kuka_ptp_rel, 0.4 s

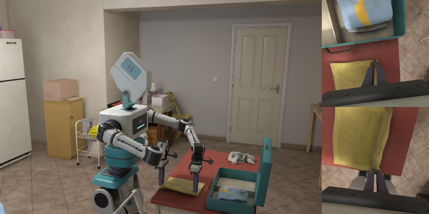R joints 76 11 -101 114 73 -82 104, 279 16 55, -3 2 -100, 2 -100 -2, 8. L joints 78 10 -95 71 83 -78 64, 502 9 53, -1 -5 -100, 3 -100 5, 9. Torso joints 387. Base. Camera 880 -1538 895, -36 91 -21, 93 36 0

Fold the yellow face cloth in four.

R: PTP_REL {A1 1.31, A2 -4.82, A3 4.10, A4 -4.31, A5 4.55, A6 -1.84, A7 -0.69}
R: GRIP(5.3)
L: PTP_REL {A1 1.39, A2 8.98, A3 2.61, A4 7.48, A5 2.65, A6 -0.02, A7 -2.44}
L: GRIP(6.9)
